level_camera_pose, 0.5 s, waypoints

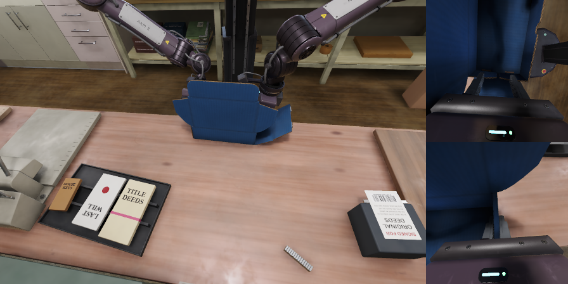R -100 557 509, -14 76 -63, -98 -5 17, 9. L 119 516 486, -18 98 2, 17 1 99, 58. Base. Camera 1390, -5 80 60, 100 7 0
R475639377486576437402495517009 L530629371482598502517501599058 B500500500

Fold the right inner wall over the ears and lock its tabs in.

R474640374485576437401495516007 L530630369483598503517500599058
